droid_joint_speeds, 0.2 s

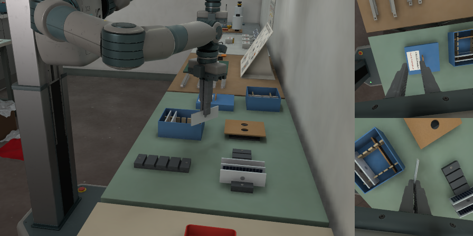R joints 84 44 -87 107 -95 90 13, 588 -229 130, 1 0 -100, 76 -64 1, 4. L joints 120 44 -120 110 -72 75 -31, 566 248 238, 0 -1 -100, 100 0 0, 30. Torso joints 707. Base. Camera 665 -1353 557, -14 92 -38, 99 16 2

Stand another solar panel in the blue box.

[-0.01, -0.28, -0.03, 0.56, -0.03, 0.03, -0.47, 1.00, 0.00, 0.00, 0.00, 0.00, 0.00, 0.00, 0.00, 0.76, 0.000, 0.000, 0.000, 0.00]
